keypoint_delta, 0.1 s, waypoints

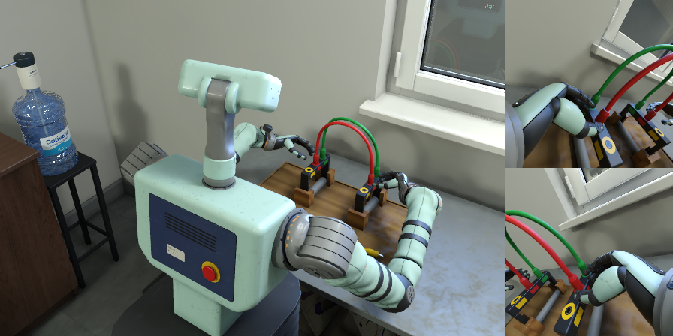R 347 942 1246, -75 38 54, 60 3 80, 30, tips 13 18 105, 18 61 106, 3 61 105. L 148 938 1393, 74 37 -57, -59 -7 -81, 30, tips 12 -18 104, 18 -61 106, 3 -61 105. Base. Camera 1092, -2 58 82, 100 3 0

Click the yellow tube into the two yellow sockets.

R502481488511531489516529496t500500500i500500500m500500500 L485482500488529506492529514t500500500i500500500m500500500 B501500501
